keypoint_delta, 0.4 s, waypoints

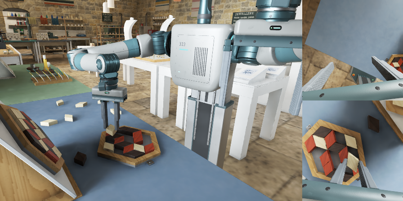R -157 378 750, 0 100 1, -97 0 23, 38. L 227 143 400, 0 100 0, -95 0 31, 128. Base. Camera 458, 1 33 94, 100 -2 0

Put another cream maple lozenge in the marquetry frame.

R540514418497500516503500481 L500500500 B500500500
